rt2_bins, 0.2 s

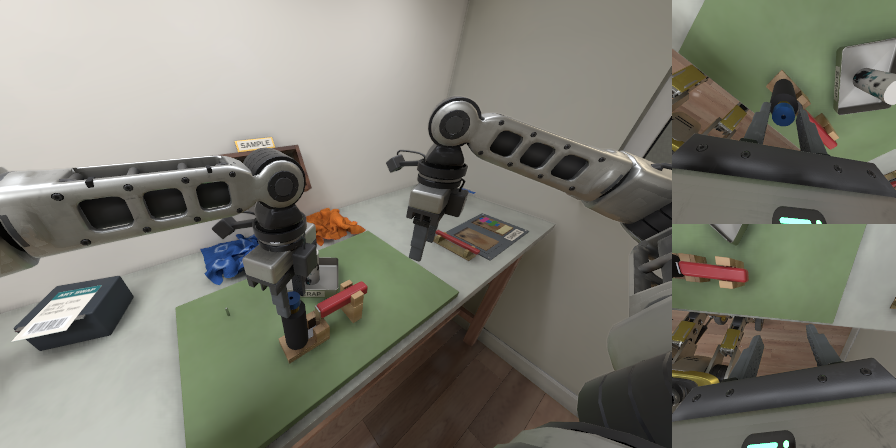R 336 -351 1021, 0 0 -100, 41 -91 0, 60. L 379 -105 969, 0 0 -100, 61 -79 0, 37. Base. Camera 119 -44 1267, 75 -42 -51, -49 -87 0

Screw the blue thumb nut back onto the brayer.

0 128 128 128 128 128 128 115 128 128 128 129 129 212 169 128 128 128
